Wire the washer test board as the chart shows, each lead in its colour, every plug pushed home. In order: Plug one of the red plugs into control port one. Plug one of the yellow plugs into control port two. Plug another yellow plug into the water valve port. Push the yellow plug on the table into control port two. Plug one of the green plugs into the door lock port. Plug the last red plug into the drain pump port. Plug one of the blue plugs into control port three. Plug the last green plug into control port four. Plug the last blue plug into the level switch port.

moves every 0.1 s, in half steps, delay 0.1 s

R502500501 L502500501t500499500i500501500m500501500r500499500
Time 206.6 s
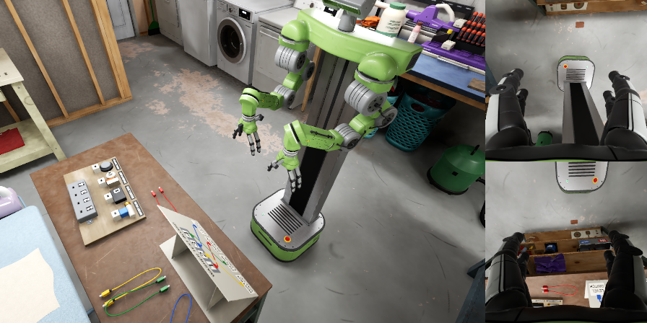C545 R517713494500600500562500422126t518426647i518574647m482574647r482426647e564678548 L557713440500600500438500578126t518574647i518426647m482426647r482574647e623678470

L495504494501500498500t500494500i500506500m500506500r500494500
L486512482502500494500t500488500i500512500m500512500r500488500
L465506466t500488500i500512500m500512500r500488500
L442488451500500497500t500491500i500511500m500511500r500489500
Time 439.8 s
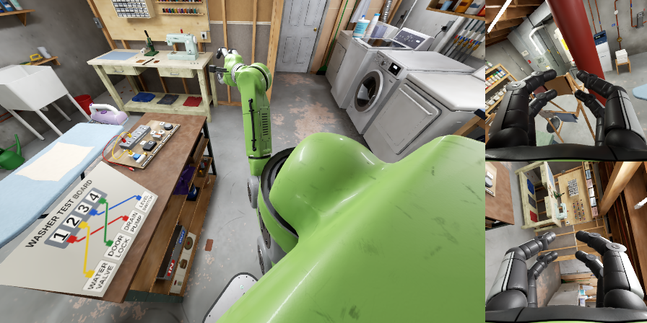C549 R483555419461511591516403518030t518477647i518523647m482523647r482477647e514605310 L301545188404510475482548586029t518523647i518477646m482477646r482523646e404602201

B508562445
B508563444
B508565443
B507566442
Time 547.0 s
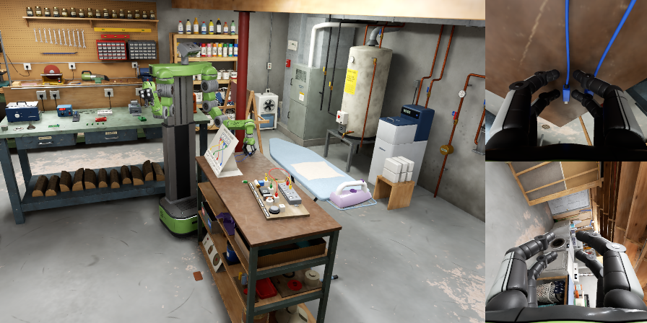C523 R360632781519511402481403486030t518477647i518523647m482523647r482477647e353681895 L523770922503600506411500545021t519518646i518482646m482482646r482518646e463716968

Lt500498500i500502500m500502500r500498500
Lt500496500i500504500m500504500r500496500
hold
Lt500495500i500504500m500504500r500496500
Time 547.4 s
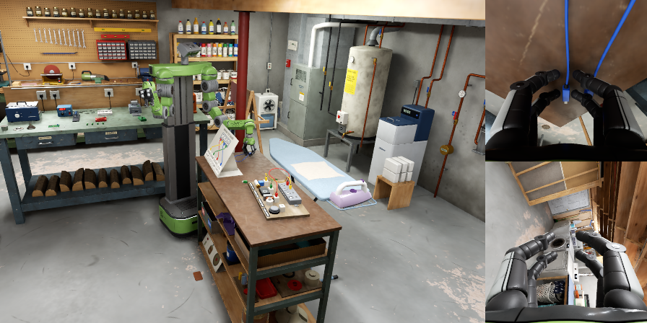C523 R360632781519511402480403486030t518477647i518523647m482523647r482477647e353681895 L523770922503600506411500545014t519515646i518485646m482485646r482514646e463716968

Lt500496500i500504500m500504500r500496500
Lt500496500i500504500m500504500r500496500
Lt500495500i500504500m500505500r500496500
Li500504500m500499500r500501500
Lt500495500i500504500m500499500
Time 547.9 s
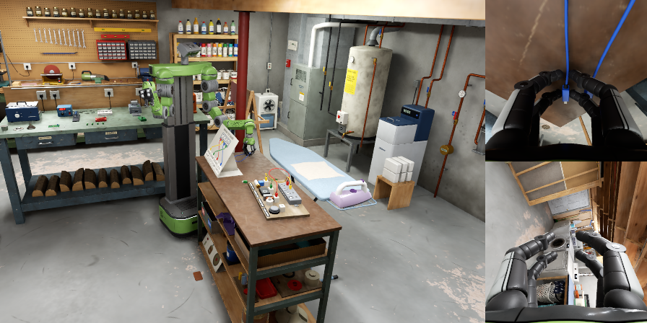C523 R360632781519511402480403486030t518477647i518523647m482523647r482477647e353681895 L523770922503600506411500545005t519510646i518489646m482487647r482513647e463716968

Lt500495500i500504500
Lt500495500i500505500
Lt500494500i500505500
Lt500493499i500506499
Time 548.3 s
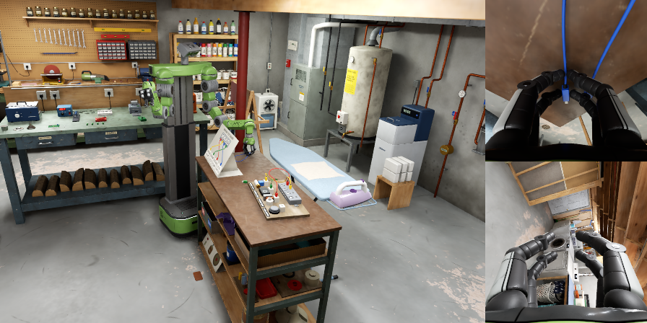C523 R360632781519511402480403486030t518477647i518523647m482523647r482477647e353681895 L523769922503600506411500545001t519507648i518491648m482486647r482514647e463716968

Lt500492497i500510496m500509497r500492498
Lt500480489i500528484m500527487r500474488
Lt500470479i500542470m500540474r500461475
L501502502t500467476i500545464m500542469r500458470
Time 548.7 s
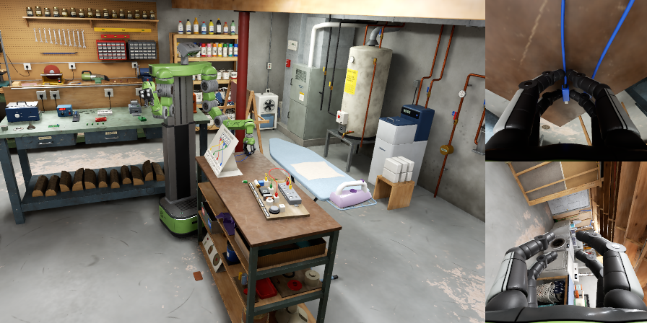C523 R360632781519511402480403486030t518477647i518523647m482523647r482477647e353681895 L523769922503600506411500545000t519504647i518493647m482489646r482511646e463716968

L501496502i500543467m500542470
L499486503t500470479
L498474501i500541468
Re500502500 L498466501e503482496
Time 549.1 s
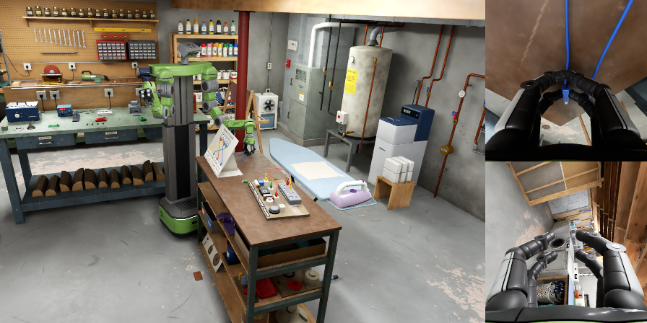C523 R360632781519511402481403486030t518477647i518523647m482523647r482477647e353681895 L523768922503600506411500545000t519503646i518495646m482489646r482511646e463715968

L498464501
L500464500
L500472500
L501480502
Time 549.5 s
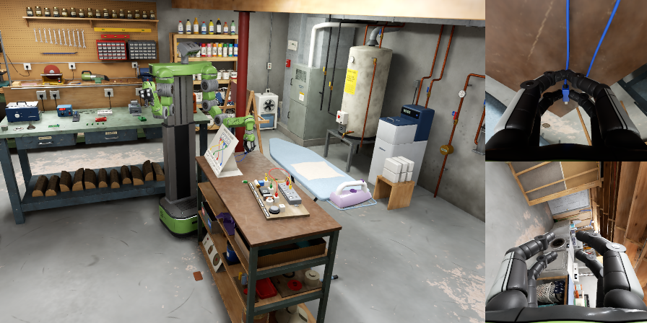C523 R360632781519511402480403486030t518477647i518523647m482523647r482477647e353682895 L523760921504600506411501545000t519503646i518494646m482489646r482511646e463712967

L499490503
hold
hold
hold
hold
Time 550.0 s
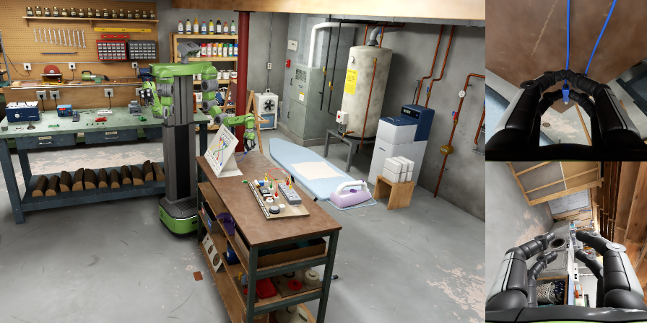C523 R360632781519511402481403486030t518477647i518523647m482523647r482477647e353682895 L523758921503600506411500545000t519503646i518494646m482489646r482511646e463711967

hold
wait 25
L499496503
L499478503500502496500
L496458502500508491500
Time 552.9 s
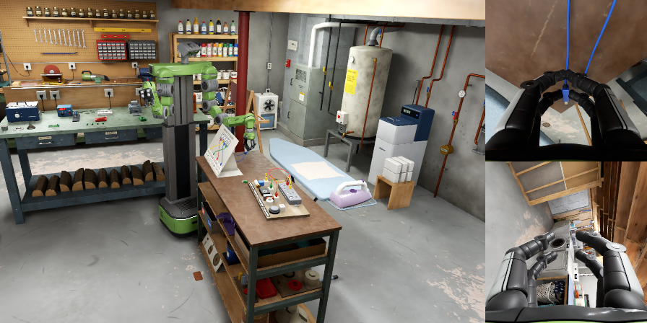C523 R360632781519511402481403486030t518477647i518523647m482523647r482477647e353682895 L523757922505600506411501545000t519503646i518494646m482489646r482511646e463711967

L495438503500520487500
L493420503503530483500
L490406507506542480500
L491400509507552479500
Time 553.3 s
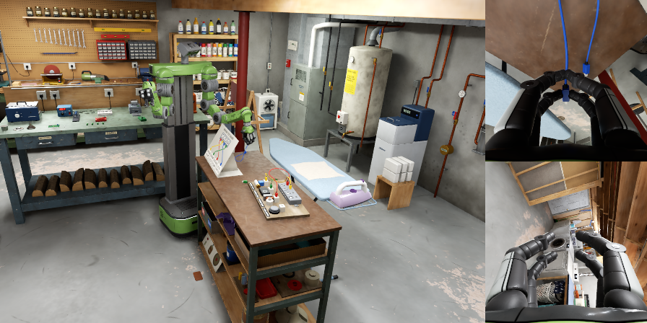C523 R360632781519511402480403486030t518477647i518523647m482523647r482477647e353682895 L522737922521598504427513568000t519503646i518494646m482489646r482511646e458707969

L491398509509558478500
L492400511514560478500
L493404512516562479500
L494406512518562478500
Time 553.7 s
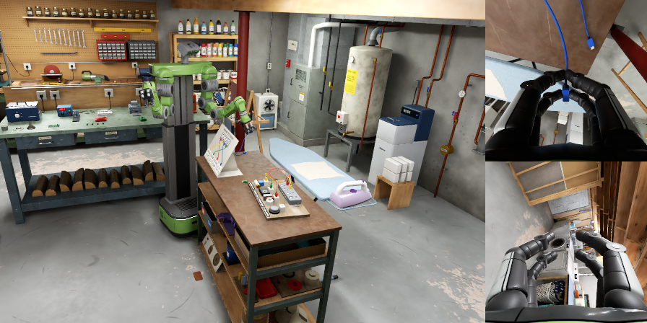C523 R360632781519511402480403486030t518477647i518523647m482523647r482477647e353682895 L521718924537593500462515591000t519503646i518494646m482490646r482511646e453700972

L497410512522558476500
L497414512526554476500e490480498
L498416510536548474500e498488486
L500420509543540470500e497488479
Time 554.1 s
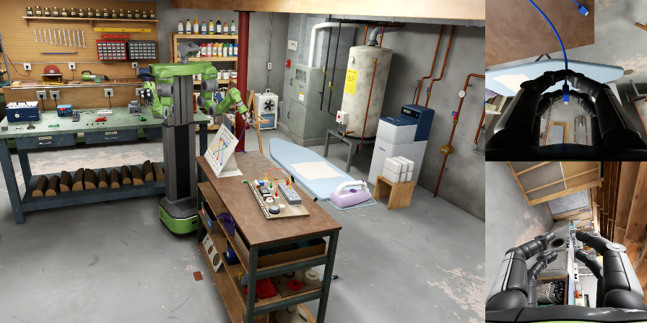C523 R360632781519511402480403486030t518477647i518523647m482523647r482477647e353682894 L521697926556583501507493600000t519503646i518494646m482490646r482511646e450695972

L500422509548532470500e495486476
L500422509552528470500e497486470
Re500502500 L500420509558522474500e497482466
L498420510559516476500e499482461
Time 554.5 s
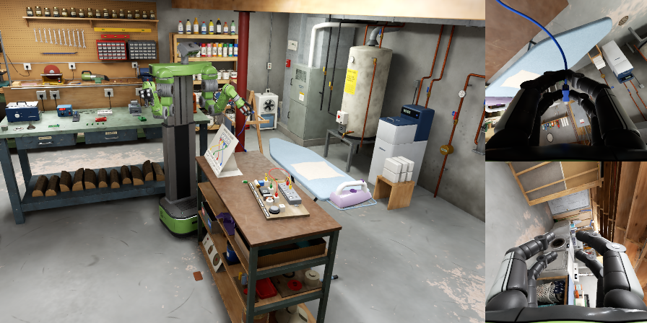C523 R360632781519511402480403486030t518477647i518523647m482523647r482477647e353682894 L521679928573565519520452585000t519503646i518494646m482490646r482511646e449692966

L498418510561510479500
L498418510566504484500e502480453
Re501496502 L497416512567496487500e512490441
L494416516565490491500e510490442
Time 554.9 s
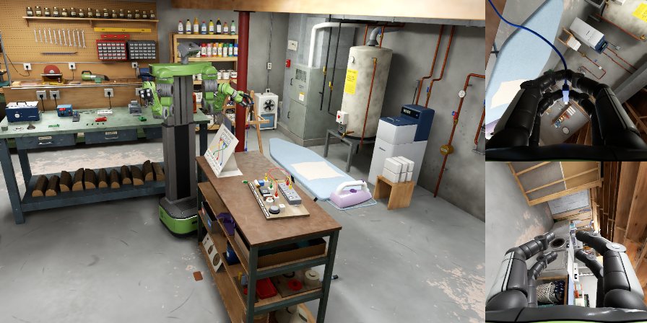C523 R360632781519511402480403485030t518477647i518523647m482523647r482477647e353682894 L521662930579545541516419557000t519503646i518494646m482490646r482511646e450688956

L491416522563484496500e511482455
L484420532563478501500
L480424545560470504500
L478428555555464509500
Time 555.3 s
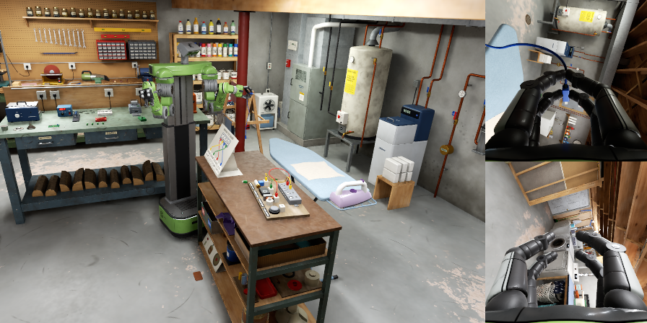C523 R360632781519511402480403486030t518477647i518523647m482523647r482477647e353681895 L517644937570520568511402516000t519504646i518494646m482490646r482511646e452682949

L477430562549458514500
L476432565543452519500
Re502498499 L475430568533450522500e545490474
L475428568524450522500
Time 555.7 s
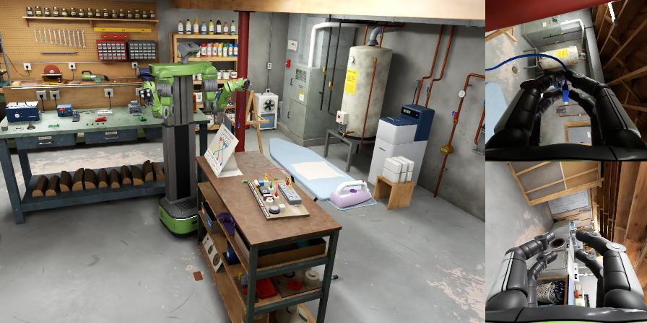C523 R360632781519511402481403485030t518477647i518523647m482523647r482477647e353681895 L510626953537501593527404490000t519503646i518494646m482490646r482511646e459679945

L474428570515452522500
L474426575508454521500
L475428577500460518500
Re502498499 L475430577496466515500t499470479e549460501
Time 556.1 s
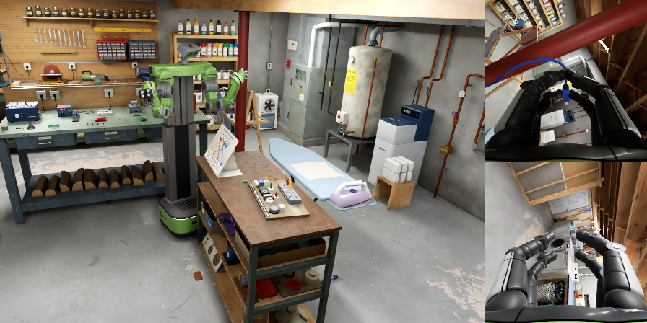C523 R360632781519511402481403486030t518477647i518523647m482523647r482477647e353681895 L504612966508500600542409497000t519503646i518494646m482490646r482511646e470671944

L476438569493476512500
L480446559493484508500
L483458544495490503500
L488472530496494502500
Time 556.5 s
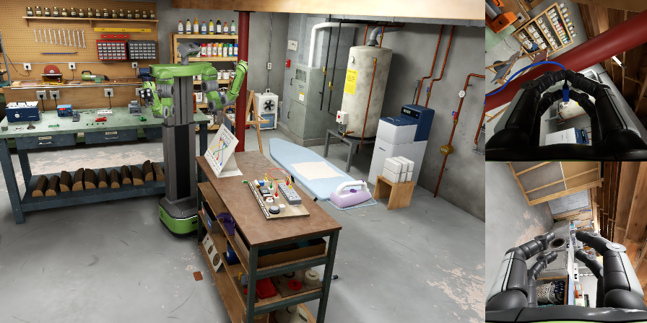C523 R360632781519511402481403486030t518477647i518523647m482523647r482477647e353681895 L499600979493507600548413509000t519503646i518494646m482490646r482511646e477663945

L493486519498498501500
hold
L499498503
hold
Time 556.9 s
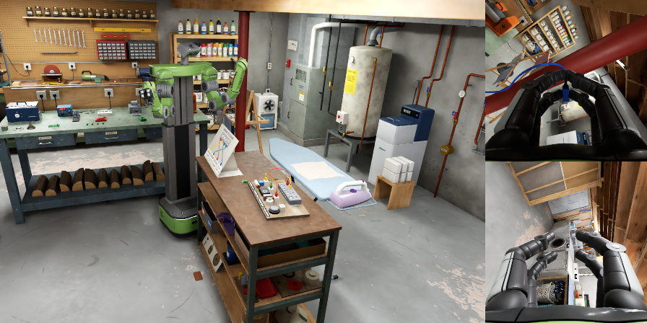C523 R360632781519511402481403486030t518477647i518523647m482523647r482477647e353681895 L498599981493507600548413510000t518503646i518494646m482490646r482511646e477661946

L499500503
hold
hold
B499495500
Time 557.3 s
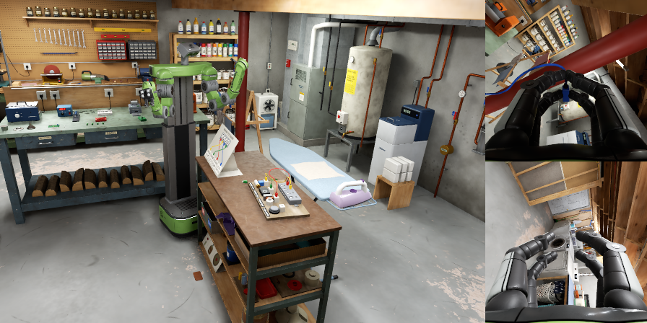C523 R360632781519511402481403486030t518477647i518523647m482523647r482477647e353681895 L498599980493507600548413509000t518503646i518494646m482490646r482511646e477662946

B498485500
B496473501
B494462501
B493454501
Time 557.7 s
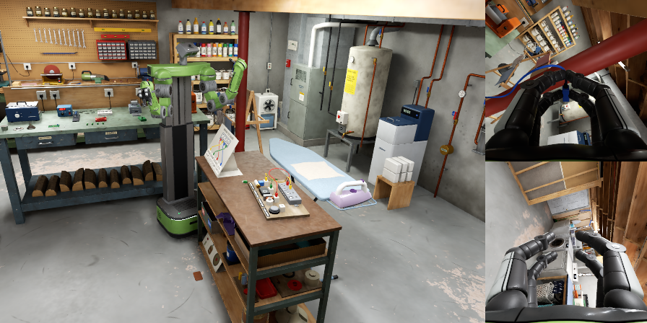C523 R353631777519511402481403486030t518477647i518523647m482523647r482477647e343681890 L491599977493507599548413510000t518503646i518494646m482490646r482511646e468662941

B492448501
B491445501
B491445501
B492448501
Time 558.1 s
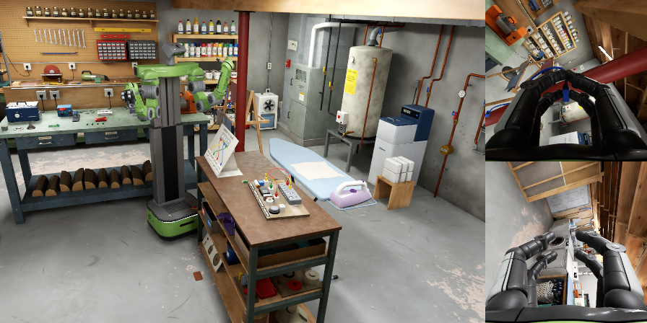C523 R327632764520511403480403485030t518477647i518523647m482523647r482477647e322681880 L464598964492507599548413510000t518503646i518494646m482490646r482511646e447662931

B493452501
B494460501
B495469501
B497480501
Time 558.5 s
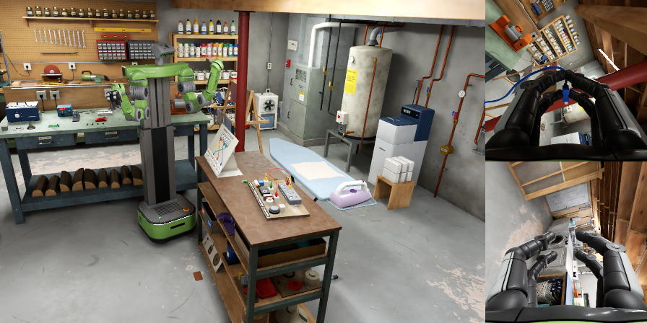C523 R313632756520511403480403485030t518477647i518523647m482523647r482477647e307681871 L449598956492507599547413509000t518503646i518494646m482490646r482511646e431662923

B499491500
Lt500470479 B503493500
B509485500
B515472500
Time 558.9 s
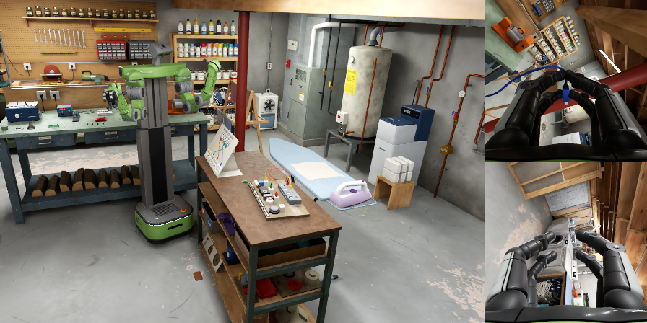C523 R313630755520510403481403486030t518477647i518523647m482523647r482477647e303681867 L450599956492507599548413510000t519503646i518494646m482490646r482511646e428662919

B521461499
B526453499
B529448499
B529446500
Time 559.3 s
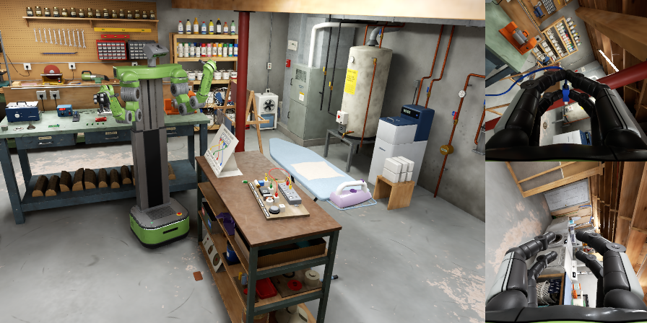C523 R301633732520511403480403485030t518477647i518523647m482523647r482477647e293681847 L438598932492507600548413509000t519503646i518494646m482490646r482511646e418661898

B528449500
B525454500
B521462500
B516472500
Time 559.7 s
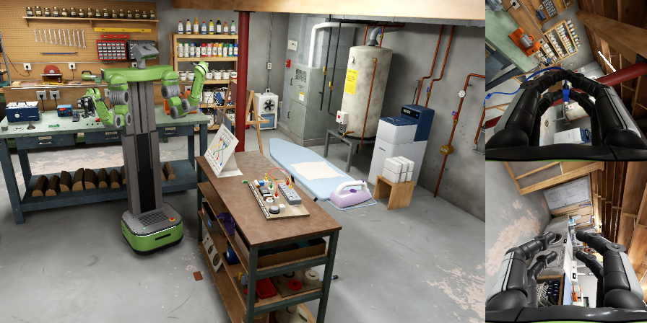C523 R292632711520511403481403485030t518477647i518523647m482523647r482477647e284681826 L429599911492507599548413509000t519503646i518494646m482490646r482511646e408662878

B509484500
B504494500
B506497500
B514494501
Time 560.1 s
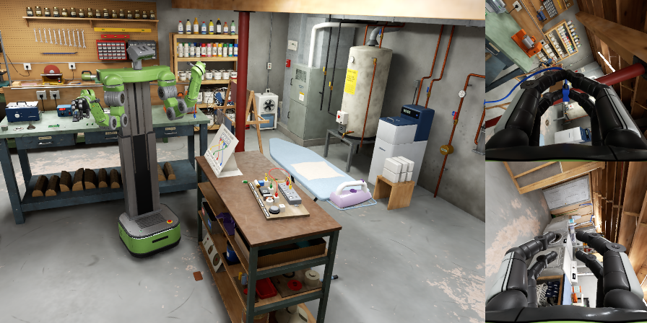C523 R290631707520510403480403486030t518477647i518523647m482523647r482477647e282681821 L426599907492507599548413510000t519503646i518494646m482490646r482511646e407662872

B523490502
B531486502
B537482502
B543479503
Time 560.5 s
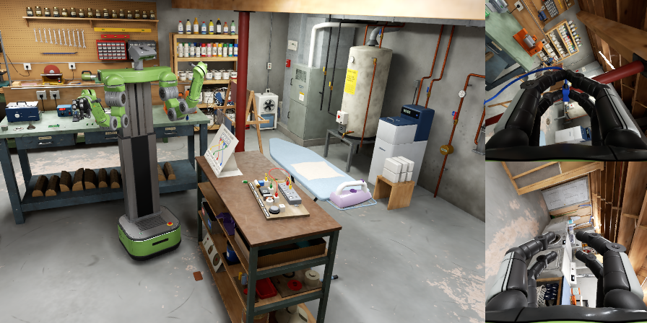C523 R294631694520511403481403485030t518477647i518523647m482523647r482477647e285681807 L430599895492507599548413510000t519503646i518494646m482490646r482511646e409662859

B548477503
B550476504
B551476504
B552476504
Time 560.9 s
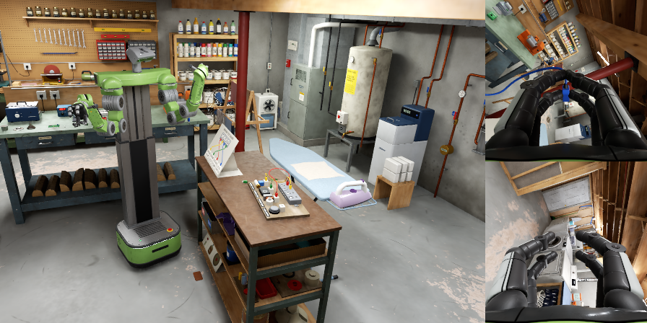C523 R302632666522511403481403485030t518477647i518523647m482523647r482477647e291681783 L435599869490507599548413511000t519503646i518494646m482490646r482511646e414662836

B551477503
B549478503
B544479503
B539481503
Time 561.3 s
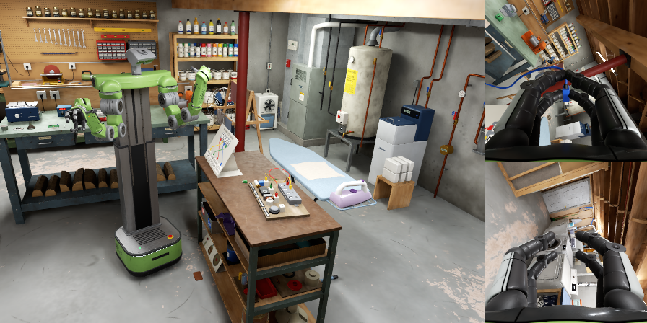C523 R308632645522511403481403485030t518477647i518523647m482523647r482477647e297681760 L440599849490506599548413511000t519503646i518494646m482490646r482511646e420662814

B533485503
B526488502
B518492501
B509496501
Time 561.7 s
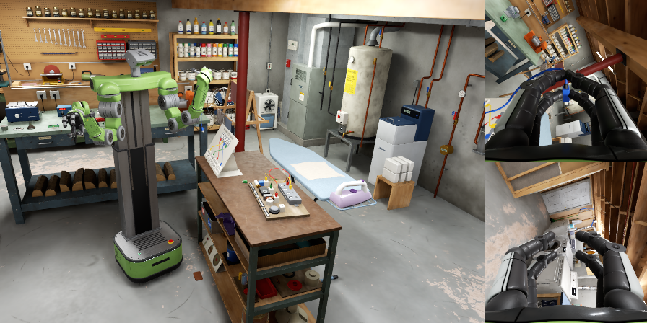C523 R312632633523511403481403485030t518477647i518523647m482523647r482477647e300681747 L442599837489507599547413511000t519503646i518494646m482490646r482511646e423662803

B504498501
B505498501
B510497502
B516495504
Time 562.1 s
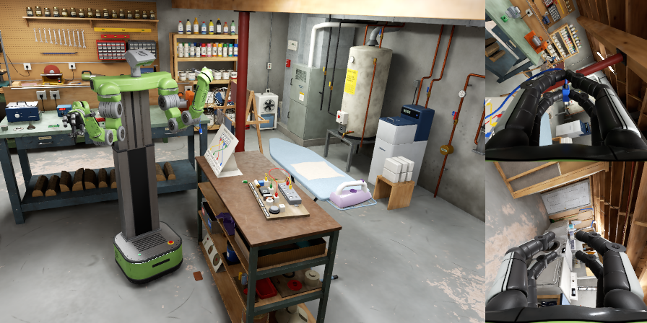C523 R314631631524510403481403485030t518477647i518523647m482523647r482477647e301681744 L443598837488507599547413512000t519503646i518494646m482490646r482511646e424662800

B522492506
B528490507
B533489507
B537488508
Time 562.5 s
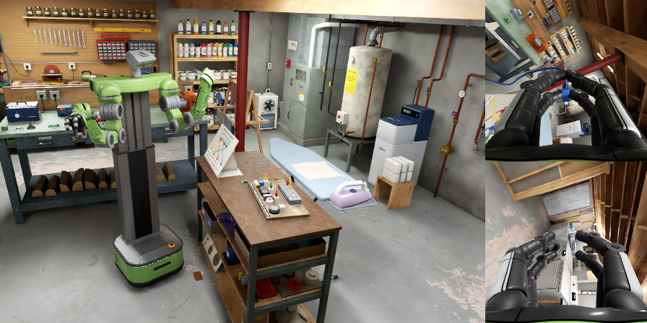C523 R322632618525511404482403484030t518477647i518523647m482523647r482477647e307681732 L447599826487507599547413512000t519503646i518494646m482490646r482511646e428662790

B541487510
B545486511
B548485512
B550484512
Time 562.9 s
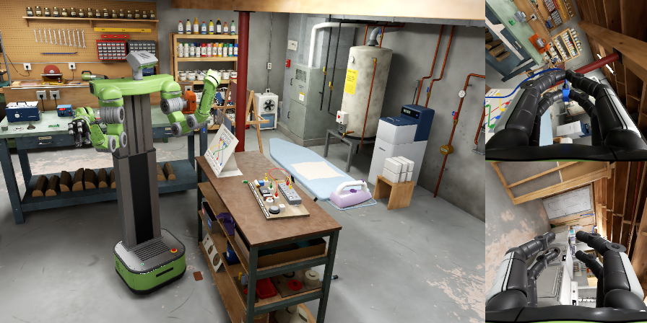C523 R336631600528511405482403484030t518477647i518523647m482523647r482477647e318681712 L454599811483507598547413514000t519503646i518494646m482490646r482511646e437662774

B553483513
B555482513
B555482513
B555482513
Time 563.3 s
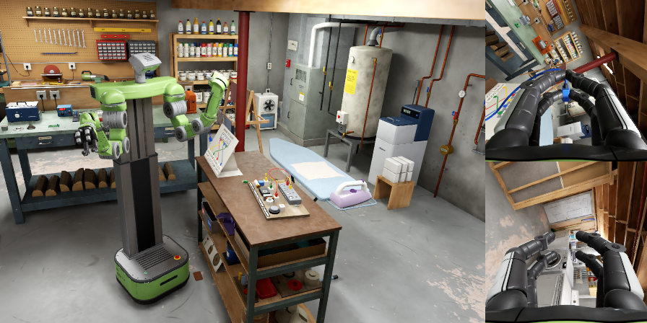C523 R354632576532511406483403483030t518477647i518523647m482523647r482477647e331681689 L464599792480507598546413516000t519503646i518494646m482490646r482511646e448662755

B555482514
B555482514
B554483513
B551484512
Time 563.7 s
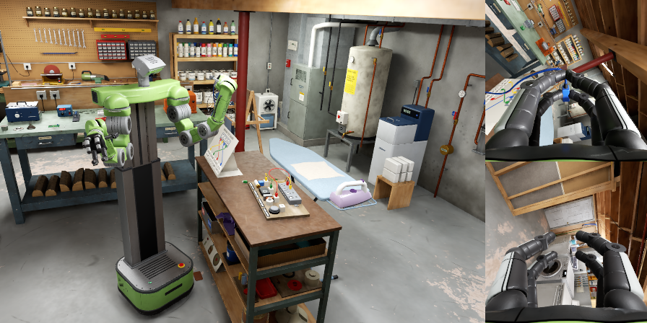C523 R375632552536511407483403482030t518477647i518523647m482523647r482477647e345681665 L475599772475507597545413518000t519503646i518494646m482490646r482511646e459662737

B548484511
B545485511
B542486510
B538488509
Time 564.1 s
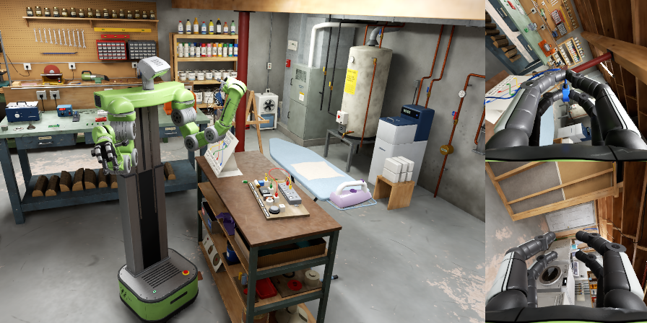C523 R389632536539511409484403482030t518477647i518523647m482523647r482477647e358681646 L483599759472507596545413519000t519503646i518494646m482490646r482511646e470662722

B533489508
B528491507
B523492506
B518494504
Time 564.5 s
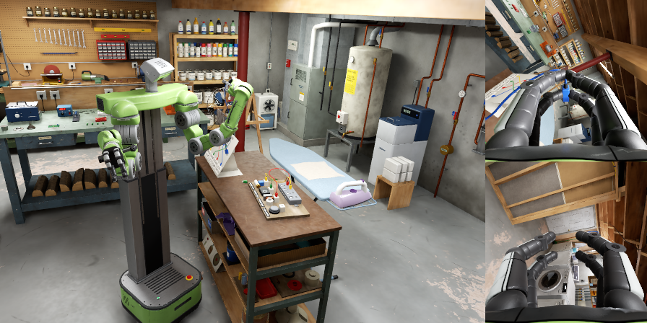C523 R400632524541511409484403481030t518477647i518523647m482523647r482477647e367681634 L489599750470507595544413520000t519503646i518494646m482490646r482511646e476662712

B512496503
B507498502
B503499501
B506497502
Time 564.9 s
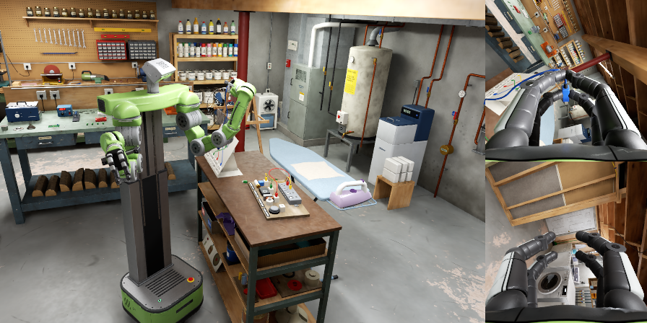C523 R403632522542511410484403481030t518477647i518523647m482523647r482477647e369681631 L491599748470507595544413520000t519503646i518494646m482490646r482511646e479662709

B512493505
B519489508
B525486510
B532483512
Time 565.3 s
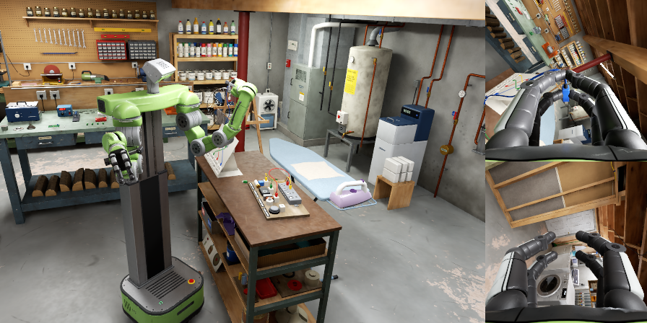C523 R412631513544511411485403481030t518477647i518523647m482523647r482477647e375681622 L493599742467507594544413522000t519503646i518494646m482490646r482511646e482662703

B536480515
B541477517
B545475518
B549473520
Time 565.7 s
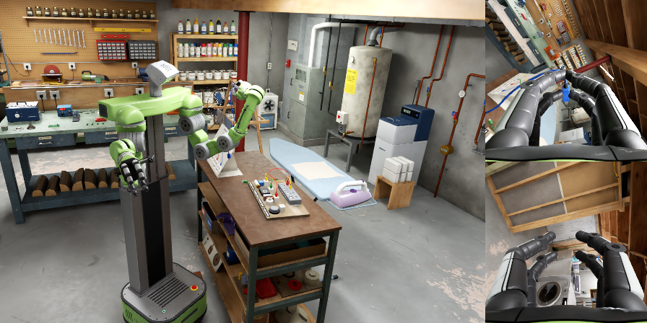C523 R431631495549511413486403480030t518477647i518523647m482523647r482477647e386681603 L500599727462507592543413524000t519503646i518494646m482490646r482511646e490662689

B551472521
B553471522
B555471522
B556470522
